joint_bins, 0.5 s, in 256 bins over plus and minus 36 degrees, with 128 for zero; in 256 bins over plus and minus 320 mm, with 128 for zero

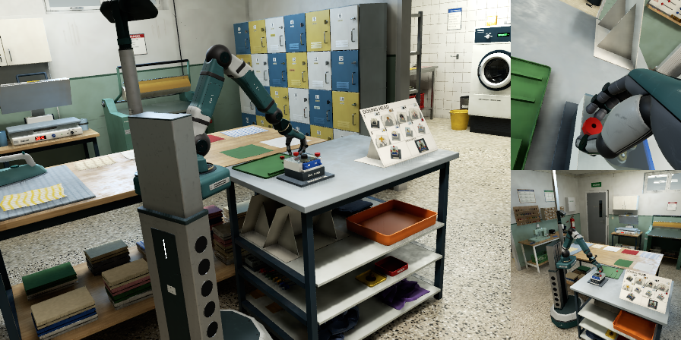R joints 18 18 125 -3 25, 559 -130 116, 17 22 -96, 79 -61 0, 31, tips 15 23 124, 24 70 125, 7 69 125. Torso joints 641. Base. Camera -1038 -1169 624, 74 60 -29, 61 -79 -8

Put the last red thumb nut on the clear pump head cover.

121 129 114 141 129 84 128 128 128 128 129 128 128 128 128 128 128 128 128
